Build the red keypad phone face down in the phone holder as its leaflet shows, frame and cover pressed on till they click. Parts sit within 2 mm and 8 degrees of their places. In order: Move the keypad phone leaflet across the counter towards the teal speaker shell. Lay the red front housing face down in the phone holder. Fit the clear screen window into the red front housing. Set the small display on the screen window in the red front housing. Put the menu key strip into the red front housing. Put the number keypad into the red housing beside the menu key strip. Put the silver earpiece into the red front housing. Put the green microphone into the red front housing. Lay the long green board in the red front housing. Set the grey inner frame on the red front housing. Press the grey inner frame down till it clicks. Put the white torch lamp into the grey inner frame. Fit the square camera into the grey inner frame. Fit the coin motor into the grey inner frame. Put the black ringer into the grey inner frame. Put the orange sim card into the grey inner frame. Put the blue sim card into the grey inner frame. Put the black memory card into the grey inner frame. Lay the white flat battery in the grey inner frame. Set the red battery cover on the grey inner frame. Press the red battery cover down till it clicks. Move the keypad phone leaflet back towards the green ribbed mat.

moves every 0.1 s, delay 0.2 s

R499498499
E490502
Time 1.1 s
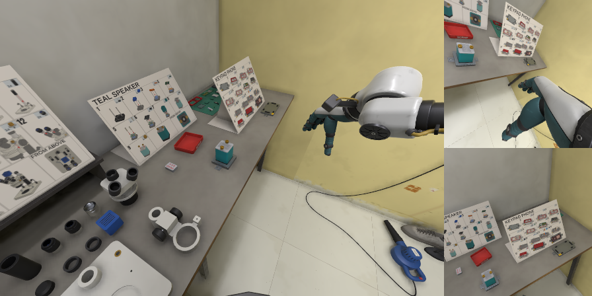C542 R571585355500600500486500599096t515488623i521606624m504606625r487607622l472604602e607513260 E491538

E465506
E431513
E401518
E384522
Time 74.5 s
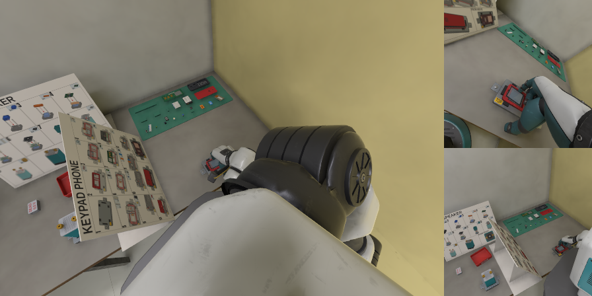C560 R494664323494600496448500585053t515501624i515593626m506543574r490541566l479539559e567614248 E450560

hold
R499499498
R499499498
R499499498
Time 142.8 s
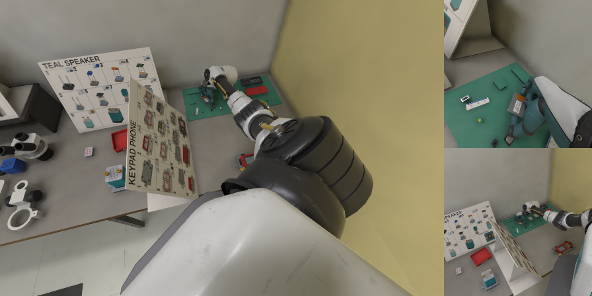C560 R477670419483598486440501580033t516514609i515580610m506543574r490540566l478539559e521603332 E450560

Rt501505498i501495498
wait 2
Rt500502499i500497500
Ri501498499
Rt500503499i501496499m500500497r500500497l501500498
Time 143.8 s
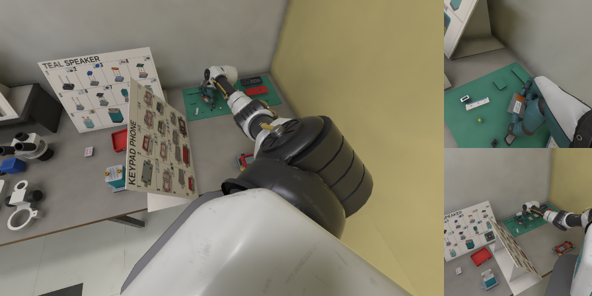C560 R477670419483598486440501580026t516518607i517575608m506543571r491540563l479539557e521603332 E450560

Rm500500497r499501498l500501498
R501494497
R501486496500501500500
R505483491500505500500m500501499r500501498
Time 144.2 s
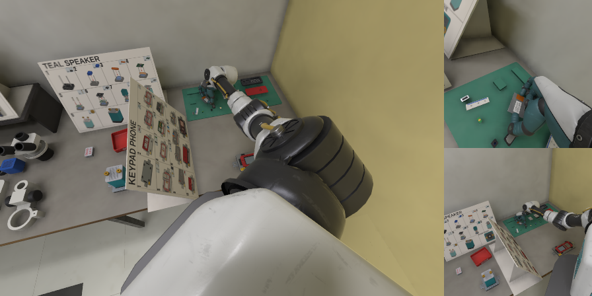C560 R477669419483598486440501580026t516518607i517575608m506544567r490541560l479540554e521604332 E450560

R511488481501512500500
R516495472500517500500
R518497468500519500500
R518497468500520500500
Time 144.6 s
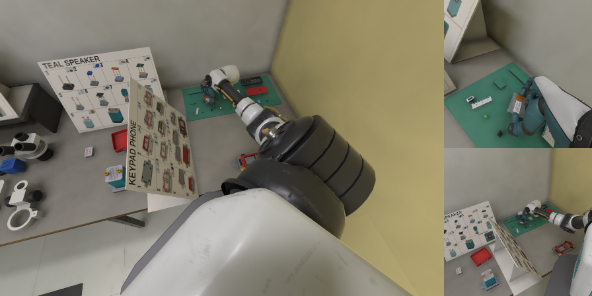C560 R481665413482598489452501588027t516518607i517575608m506544567r490542559l479540554e535610324 E450560

R517499467500520501500
R517499468500520501500
R517499467500520500500
R517498468500520500500
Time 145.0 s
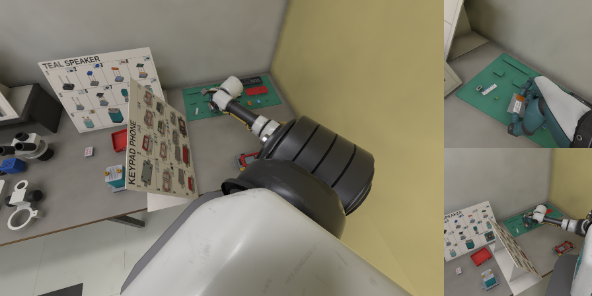C560 R488665400479598495479500598027t516518607i517575608m506544566r490542559l479540554e551613313 E450560

R517499467500521500500
R518500468499521500500
R517500468499520500500
R517499468500520500500
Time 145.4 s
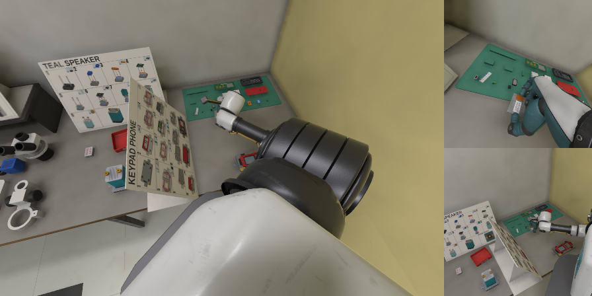C560 R495665387478598502509500600027t516518607i517575608m506544566r490542559l479540554e560614303 E450560

R517499468500520500500
R517500469499520500500
R517500469499520500500
R516500468500520499500
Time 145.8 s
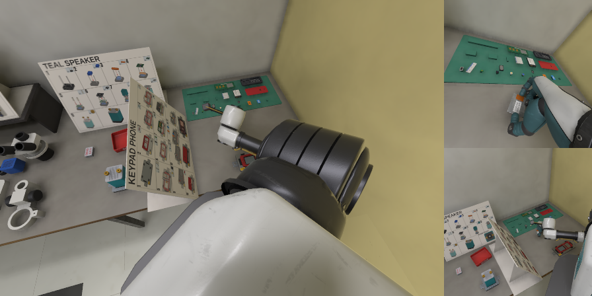C560 R503665375479597508536500593027t516518607i517575608m506544566r490542559l479540554e564616293 E450560

R516500468500520499500
R516500468499520500500
R517500469499520500500
R516500469500520499500
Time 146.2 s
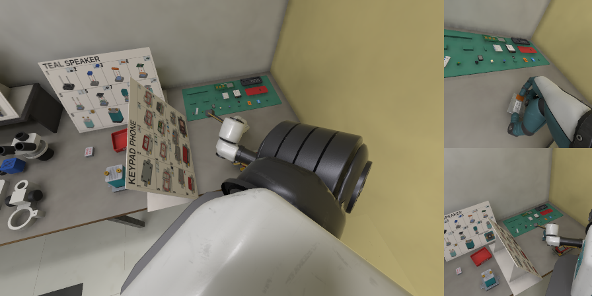C560 R511665360482597515564500576027t516518607i517575608m506544566r490542559l479540554e563619281 E450560

R516499469500520499500t501503500l500500499
R516499469499520500500
R516500469499520500500
R516500469500520500500
